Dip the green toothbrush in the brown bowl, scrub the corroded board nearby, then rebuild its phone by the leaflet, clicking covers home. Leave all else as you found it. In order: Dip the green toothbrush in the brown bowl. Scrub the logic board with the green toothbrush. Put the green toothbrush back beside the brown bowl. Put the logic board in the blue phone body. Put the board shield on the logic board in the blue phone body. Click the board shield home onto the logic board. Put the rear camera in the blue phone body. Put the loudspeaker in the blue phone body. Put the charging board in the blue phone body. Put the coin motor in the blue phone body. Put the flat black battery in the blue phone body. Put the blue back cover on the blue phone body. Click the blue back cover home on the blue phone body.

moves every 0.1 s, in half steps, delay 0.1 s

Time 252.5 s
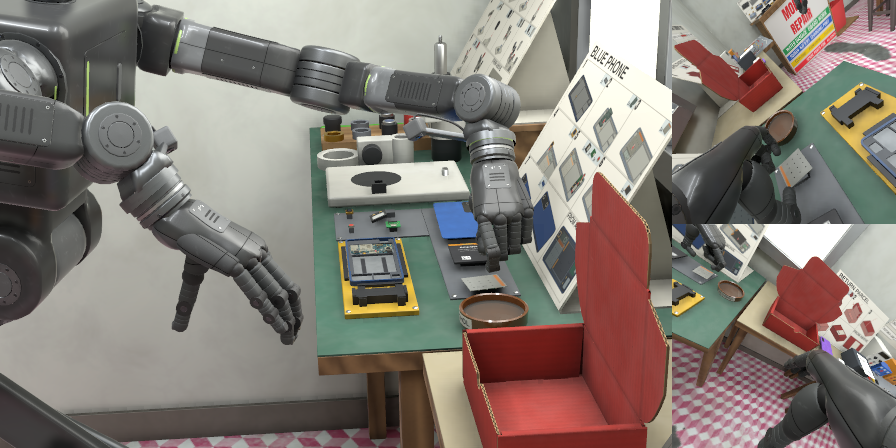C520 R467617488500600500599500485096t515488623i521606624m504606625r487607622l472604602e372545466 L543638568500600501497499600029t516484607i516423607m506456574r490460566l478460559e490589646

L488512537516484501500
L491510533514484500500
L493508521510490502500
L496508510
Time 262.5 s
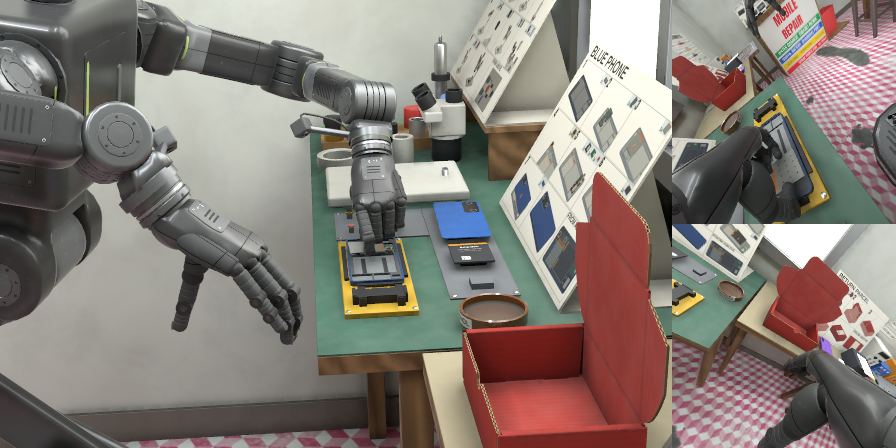C520 R467617488500600500599500485096t515488623i521606624m504606625r487607622l472604602e372545466 L503644600500600500494500600022t517479607i517429608m506455564r490459558l478459552e474596696

hold
Lt499497499r500499499
L500500502
hold
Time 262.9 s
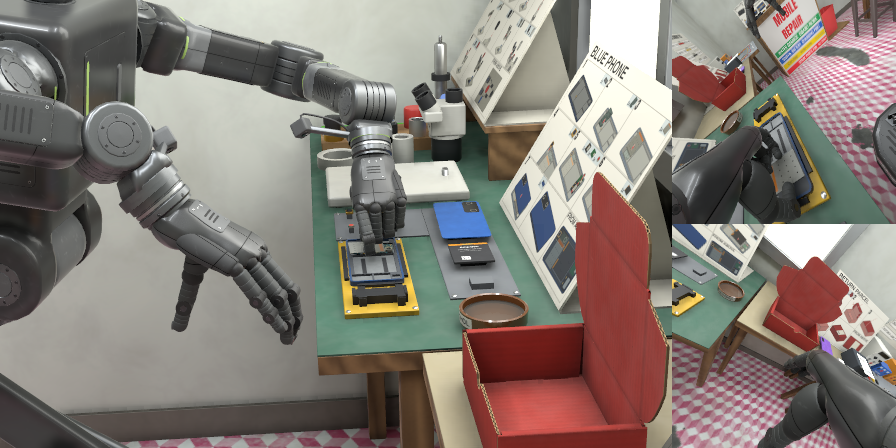C520 R467617488500600500599500485096t515488623i521606624m504606625r487607622l472604602e372545466 L503644600500600500494500600022t517479607i517429608m506455564r490458557l478458552e474596696

hold
hold
hold
hold
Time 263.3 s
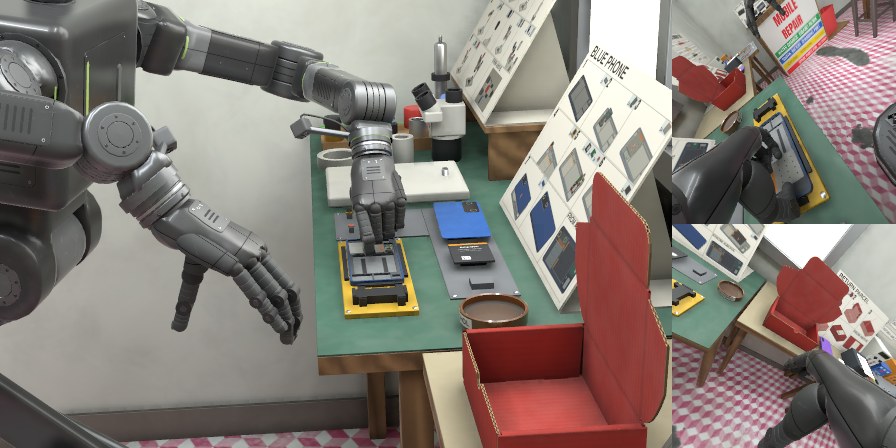C520 R467617488500600500599500485096t515488623i521606624m504606625r487607622l472604602e372545466 L503644601500600500494500600022t516479607i517429608m506455564r490458557l478458552e474596696

hold
hold
hold
Lt500498499i501502499
